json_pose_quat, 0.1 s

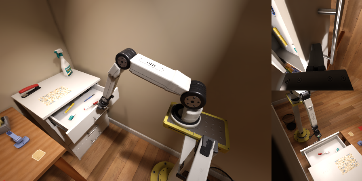R 680 26 74, 52 3 -86, -85 -5 -52, 0. Camera 151 405 740, 37 -68 -63, -88 -48 0
{"arm": {"position": [0.680, 0.026, 0.074], "rotation": [0.196, -0.700, 0.662, -0.183], "gripper": 0.000}}

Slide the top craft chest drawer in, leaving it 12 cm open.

{"arm": {"position": [0.715, 0.027, 0.073], "rotation": [0.205, -0.697, 0.659, -0.195], "gripper": 0.001}}
